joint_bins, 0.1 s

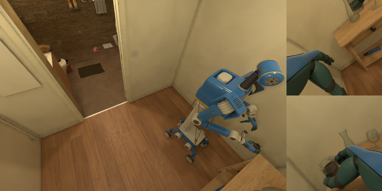R joints -22 10 -21 126 9 -27 73, 461 -60 1006, 49 82 -30, 86 -51 0, 42, tips 16 16 124, 21 72 125, 5 73 126. L joints -22 23 -26 144 -7 -82 29, 338 163 933, 0 0 -100, -100 0 0, 96, tips 15 12 123, 21 -106 124, 4 -106 125. Torso joints 734. Base. Camera 50 -1090 2065, -48 41 -77, 61 79 4

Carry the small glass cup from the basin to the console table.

128 128 128 128 128 128 128 71 128 128 128 128 128 128 128 128 128 128 128 128 128 127 128 128 255 128 128 128 128 128 128 128 128 128 128 135 134 128
